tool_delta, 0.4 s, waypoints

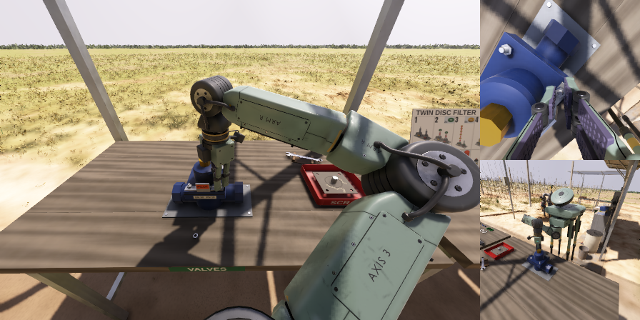R -62 328 352, -3 100 3, 63 4 -78, 11. Base. Camera 465, 0 58 81, 100 0 0

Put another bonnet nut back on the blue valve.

R499500501500500502510 B500500500
